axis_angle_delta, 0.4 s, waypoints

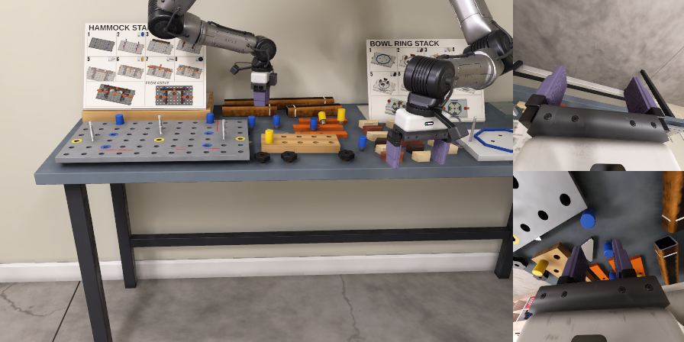R -243 -131 103, 0 0 -100, -90 43 0, 43. L 446 50 179, 0 0 -100, 0 -100 0, 94. Base. Camera 1278 -462 593, -88 18 -44, 20 98 0

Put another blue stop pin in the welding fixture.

right position: 0.6 5.1 -2.6; rotation: 0.34 0.14 0.93 1.3
left position: 0.0 0.0 0.0
base: 0.0 0.0 0.0
